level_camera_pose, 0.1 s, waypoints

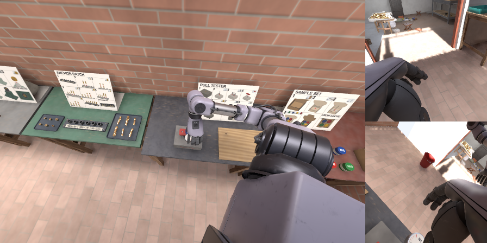R 76 687 269, -5 100 8, 11 8 -99, 80, tips 15 -1 124, 25 94 126, 5 94 125, -15 94 122, -38 93 107. L -229 767 -307, -49 86 15, 18 -7 98, 96, tips 15 12 123, 26 -105 124, 5 -106 125, -16 -106 122, -40 -102 103. Base. Head -59 63. Camera 1748, 0 89 45, 100 0 0
R519672317495600508511508401080t500500500i500500500m500500500r500500500l500500500 L443692173451586515518493598096t500500500i500500500m500500500r500500500l500500500 B500500500 E500500

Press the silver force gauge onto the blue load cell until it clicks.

done
